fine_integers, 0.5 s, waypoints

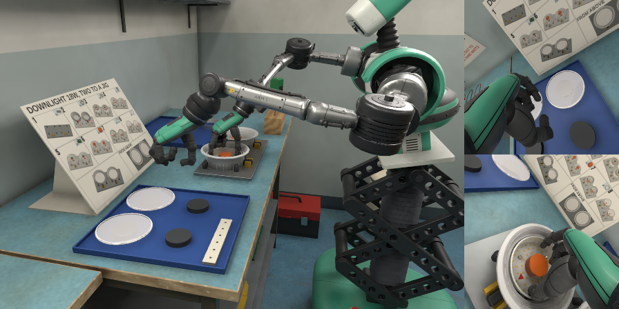R 553 156 824, 0 -1 -100, 87 50 0, 48, tips 10 4 125, 19 92 126, 6 44 74, -10 40 66, -21 39 59. L 591 469 904, -1 0 -100, -98 -18 1, 14, tips 17 -26 106, 18 -68 108, 6 -44 74, -10 -40 66, -21 -39 59. Base. Camera 279 1169 1229, 22 -91 -36, -97 -24 0
55284,15585,82445,15643,27150,-80,4846,1003,446,12467,1928,9223,12573,624,4361,7419,-998,4040,6596,-2098,3885,5918,59060,46852,90377,24025,-20121,-42,1444,1729,-2636,10634,1766,-6806,10772,608,-4353,7417,-972,-4031,6576,-2107,-3933,5937,0,0,0

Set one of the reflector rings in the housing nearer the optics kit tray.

55291,15595,82460,15642,27150,-65,6172,1039,170,12334,2045,9510,12450,624,4361,7487,-929,4041,6600,-2070,3883,5918,59089,46864,90369,23995,-20139,-15,1459,1719,-2567,10596,1733,-6828,10753,610,-4338,7369,-975,-4027,6527,-2080,-3936,5939,4,-4,1
